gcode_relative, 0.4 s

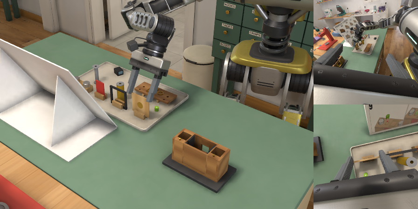R 451 -340 88, 47 -15 -87, -31 -95 0, 65. L 268 106 363, 9 -96 -26, -92 1 -38, 110. Base. Camera 1365 30 734, -78 -27 -57, -33 94 0

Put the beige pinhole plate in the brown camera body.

T1 G91 G1 X3.6 Y5.7 Z47.2 A0.0 B0.0 C0.0 S54.7
